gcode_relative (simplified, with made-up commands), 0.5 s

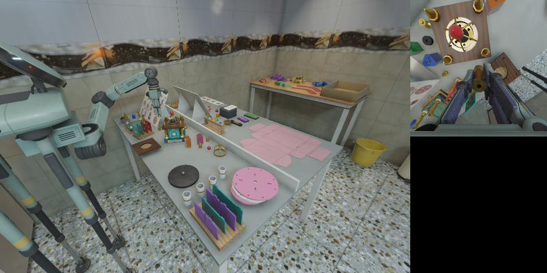R 663 127 233, -2 -7 -100, -68 -73 6, 18. Base. Camera 265 -942 663, 51 70 -51, 79 -61 -4

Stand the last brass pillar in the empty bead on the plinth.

G91 G1 X-54.1 Y111.2 Z-11.1 A1.3 B-0.6 C-11.8 S9.8
